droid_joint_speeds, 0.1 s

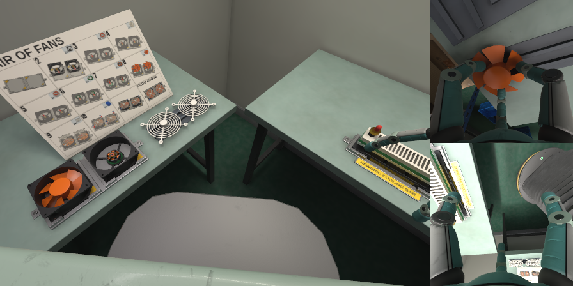R joints 110 80 -91 137 -117 125 91, 297 -355 195, 0 0 -100, -24 97 0, 142, tips 0 -82 147, 71 41 147, -71 41 147. L joints 73 105 -100 57 -95 83 -110, 116 806 39, 0 1 -100, 83 -56 0, 61, tips 0 38 147, 35 -20 146, -33 -19 147. Torso joints 317. Base. Camera 94 7 542, 58 5 -82, 8 -100 0

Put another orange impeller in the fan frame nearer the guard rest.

[0.00, 0.00, 0.00, 0.00, 0.00, 0.00, 0.00, 0.00, 0.000, 0.000, 0.000, 0.000, 0.000, 0.000, 0.000, 0.000, 0.000, -0.01, 0.00, 0.01, 0.01, 0.00, 0.00, 0.00, 0.63, 0.000, -0.023, 0.000, 0.000, 0.000, 0.000, 0.017, 0.011, 0.000, -0.001, 0.000, 0.000, 0.00]
